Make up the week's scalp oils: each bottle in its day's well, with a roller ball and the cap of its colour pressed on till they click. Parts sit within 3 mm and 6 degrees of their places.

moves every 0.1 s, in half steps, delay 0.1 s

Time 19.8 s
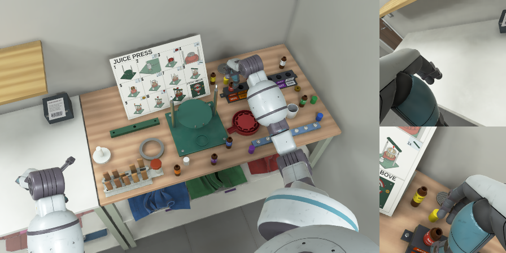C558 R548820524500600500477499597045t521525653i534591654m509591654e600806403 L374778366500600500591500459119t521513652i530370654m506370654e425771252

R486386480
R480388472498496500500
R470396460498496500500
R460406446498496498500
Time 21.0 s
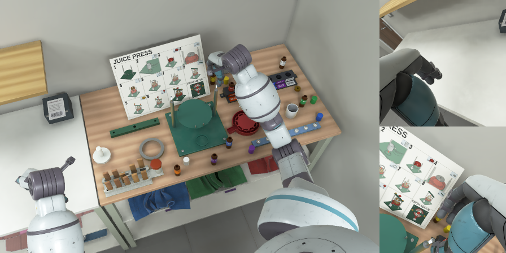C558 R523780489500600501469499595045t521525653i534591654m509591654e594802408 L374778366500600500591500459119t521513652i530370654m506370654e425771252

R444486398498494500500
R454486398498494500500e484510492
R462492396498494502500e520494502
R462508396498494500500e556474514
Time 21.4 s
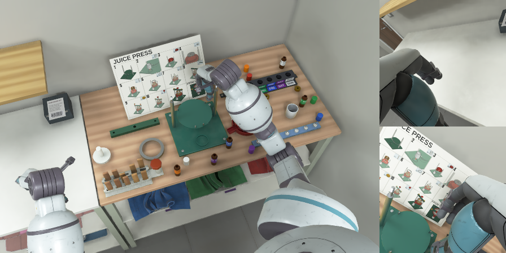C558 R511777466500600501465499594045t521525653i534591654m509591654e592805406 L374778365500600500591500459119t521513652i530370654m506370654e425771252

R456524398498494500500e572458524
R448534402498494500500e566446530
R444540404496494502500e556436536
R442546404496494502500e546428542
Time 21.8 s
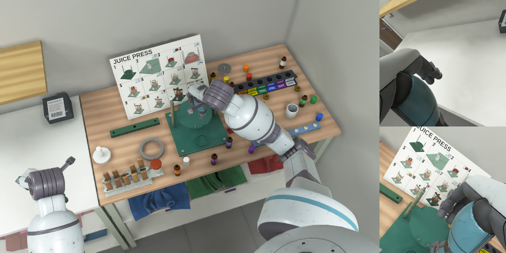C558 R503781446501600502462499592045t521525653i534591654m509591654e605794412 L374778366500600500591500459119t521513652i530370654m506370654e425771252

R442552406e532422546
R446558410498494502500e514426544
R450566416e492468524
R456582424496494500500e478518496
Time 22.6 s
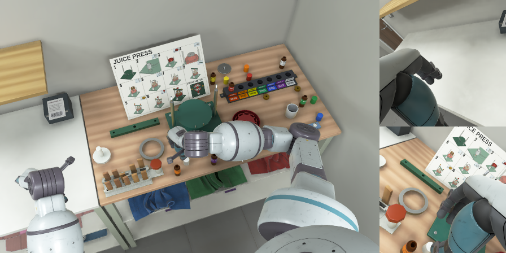C558 R485807416501600500456500590045t521525653i534591654m509591654e604788417 L374778366500600500591500459119t521513652i530370654m506370654e425771252

R494574488
R498554494500498500500
R500538498
R498520498
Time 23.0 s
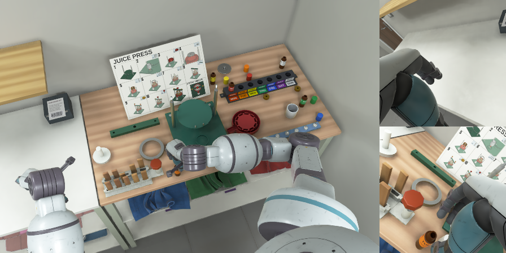C558 R483823413500600500454500589045t521525653i534591654m509591654e606795411 L374778366500600501591500459119t521513652i530370654m506370654e425771252

R500508500
hold
hold
hold
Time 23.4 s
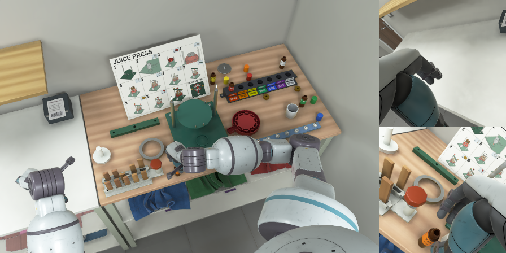C558 R483825413500600500454500589045t521525653i534591654m509591654e607795411 L374778365500600501591500459119t521513652i530370654m506370654e425771252

R498518500
R498536500
R498554500e512508490
R500556502
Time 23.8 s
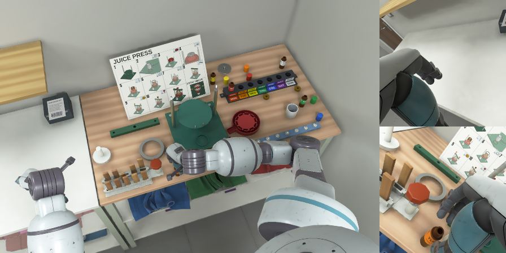C558 R483830413500600500454500589045t521525653i534591654m509591654e607796410 L374779365500600500591500459119t521513652i530370654m506370654e425771252

R500546502
R500532500
R500514500
R500506500
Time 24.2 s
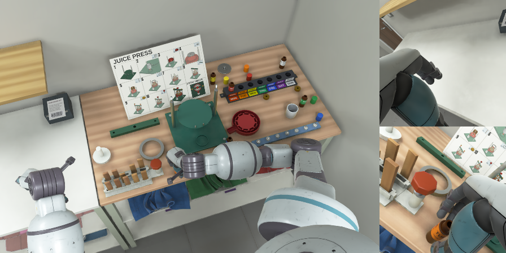C558 R483838413500600500454500589045t521525653i534591654m509591654e609798408 L374778366500600500591500459119t521513652i530370654m506370654e425771252

hold
Rt500503500i500499500m500498500
Rt500507500i500496500m500495500
Rt500510500i500492500m500492500
Rt500511500i500490500m500490500
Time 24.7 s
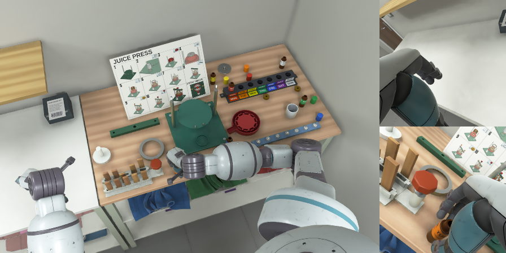C558 R483838413500600500454500589035t521531653i534587654m509586654e609798408 L374778366500600500591500459119t521513652i530370654m506370654e425771252

Rt500510500i500489500m500489500
Rt501500500i499500500m500499500
Rt501504499i500499500m500498499
Rt501510497i499497499m500497498
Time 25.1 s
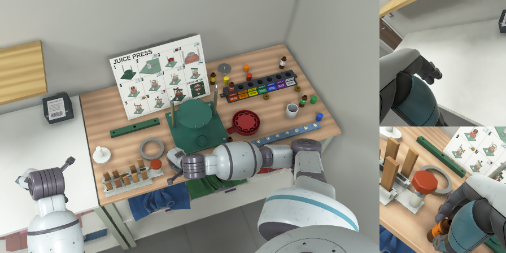C558 R483838413500600500454500589023t522537653i533581654m509580654e609798408 L374778366500600500591500459119t521513652i530370654m506370654e425771252

Rt501513497i500493499m500494498
Ri499494498
Ri499494498m499494498
Ri499494498
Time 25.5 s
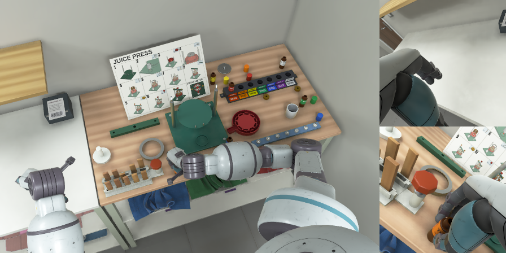C558 R483838413500600500454500589019t522540653i533579654m509578654e609798408 L374778366500600500591500459119t521513652i530370654m506370654e425771252

Rt501511497
hold
R500492500
R502480500
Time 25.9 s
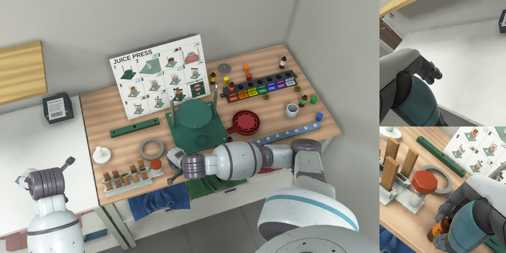C558 R483838413500600500454500589019t522540653i533579654m508578654e609798408 L374778366500600500591500459119t521513652i530370654m506370654e425771252

R510458508
R526438518
R548432534
R570440550
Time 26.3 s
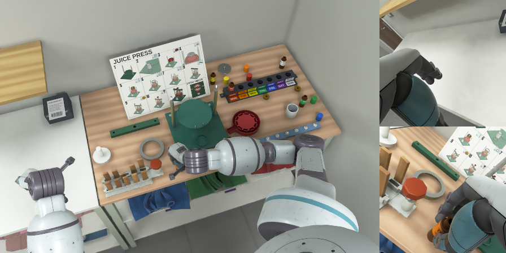C558 R486829415500600501454500589019t522540653i533579654m508578654e610794410 L374778365500600501591500459119t521513652i530370654m506370654e425771252

R582454558e592438502
R588466562e594468472
R590478564500502500500
R588482568500504500500
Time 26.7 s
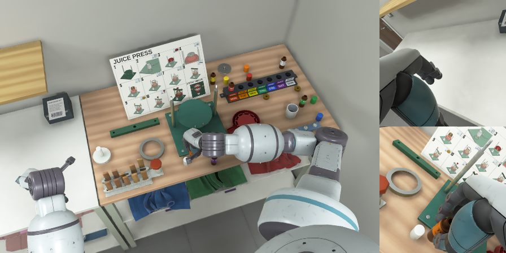C558 R505820429500600500454500589019t522540653i533579654m508578654e632782408 L374779366500600501591500459119t521513652i530370654m506370654e425771252

R586484572500506500500
R584488576500506500500
R582492580502506498500
R578494582502506498500e544496462
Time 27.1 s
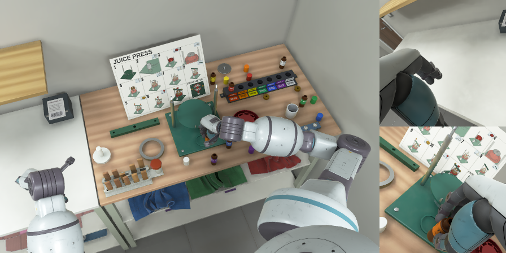C558 R522818444500600500458500591019t522540653i533579654m508578654e645781398 L374778365500600501591500459119t521513652i530370654m506370654e425771252

R574498584502506500500e536490470
R570500588500506500500
R568504590500508500500
R562502594502508500500
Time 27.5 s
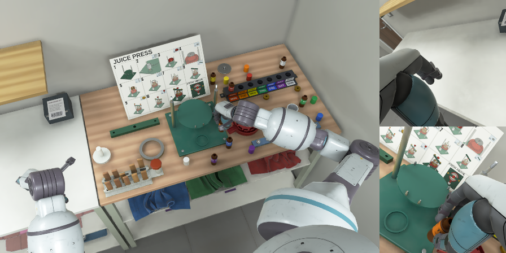C558 R536817461499600499462500592019t522540653i533579654m508578654e652780393 L374779365500600501591500459119t521513652i530370654m506370654e425772252

R560506596502506498500e508492498
R558508598502506498500e504488506
R554506600502506500500e498484514
R552508600502506500500e494488516
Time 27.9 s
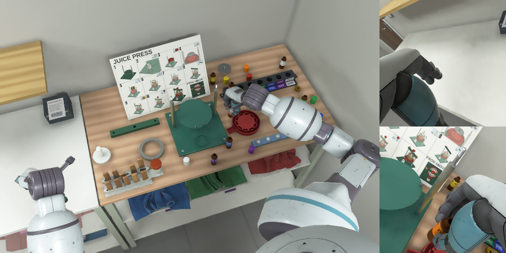C558 R546818478500600500465500594019t522540653i533579654m508578654e652779393 L374777366500600501591500459119t521513652i530370654m506370654e425770252

R544500604502506500500e486486526
R540500604e480482534
R534498608502506500500t500511497e476474542
R526492610502506500500
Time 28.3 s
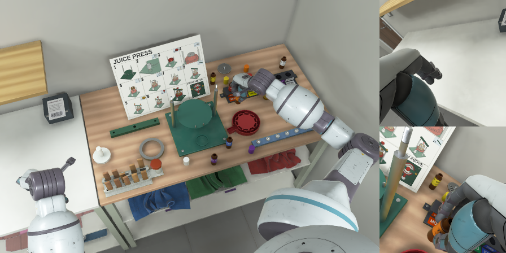C558 R556819502500600499469500595019t522540653i533579654m508578654e649774400 L374778366500600500591500459119t521513652i530370654m506370654e425771252

R524496606
R520500600
R516504586
R510504566
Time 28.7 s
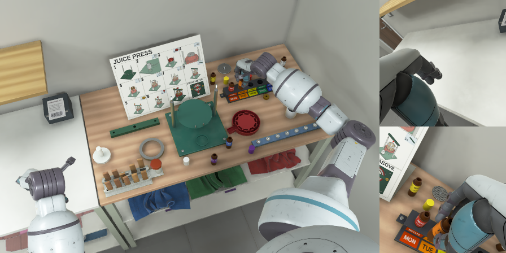C558 R560819522500600499470501596018t521540653i533579654m508578654e642768410 L374778366500600500591500459119t521513652i530370654m506370654e426771252

R508512542
R504512522
R500510510
hold
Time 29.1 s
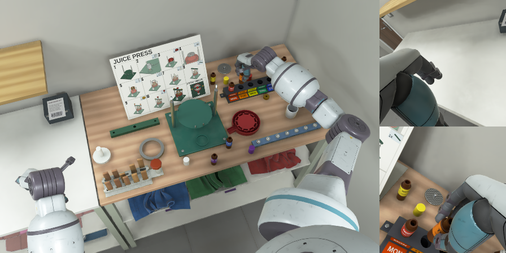C558 R561821528500600500470500596018t521540653i533579654m508578654e639767412 L374778366500600500591500459119t521513652i530370654m506370654e426771252

hold
hold
hold
R502512496502500500500e504504496
R502526496504500502500e506512490
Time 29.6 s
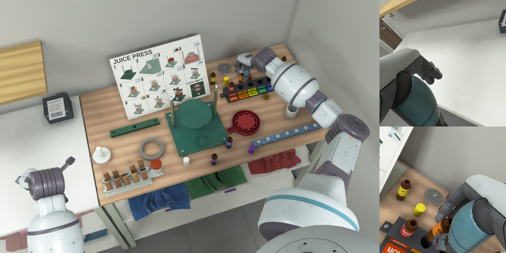C558 R561821529500600500470500596018t521540653i533579654m508578654e639767412 L374778366500600500591500459119t521513652i530370654m506370654e426771252

R504538496e506514488
R502534500
R500530500
R500530500
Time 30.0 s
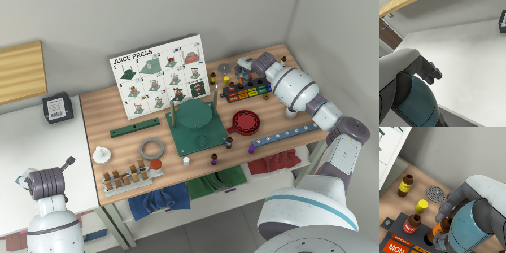C558 R562828528499600502470498596018t521540653i533579654m508578654e639769411 L374778366500600501591500459119t521513652i530370654m506370654e425771252

R500532500
R500532500
R500530500
R500524500
